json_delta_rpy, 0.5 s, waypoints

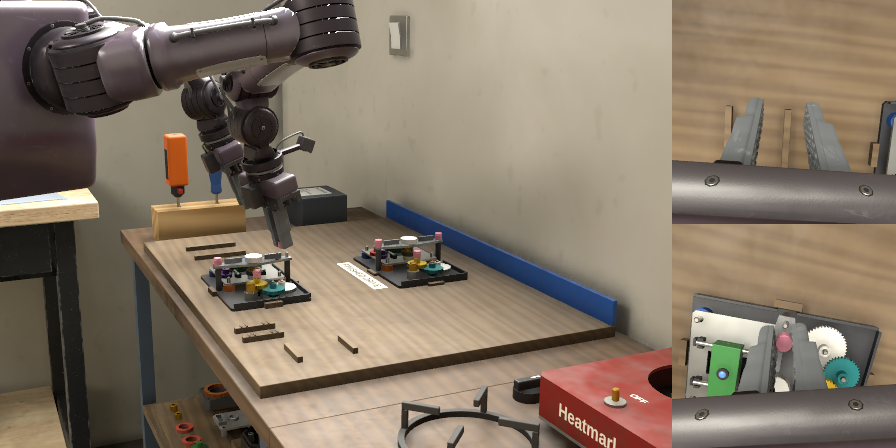R 437 -160 100, 25 -2 -97, -9 -100 0, 12. L 518 50 125, 32 -13 -94, -36 -93 0, 30. Base. Camera -500 -1308 487, 66 71 -24, 73 -68 -1

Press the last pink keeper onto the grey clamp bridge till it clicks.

{"right": {"position": {"x": 6.1, "y": -0.7, "z": -0.9}, "grip": 0.00}, "left": {"position": {"x": 0.1, "y": 0.0, "z": 0.0}}}
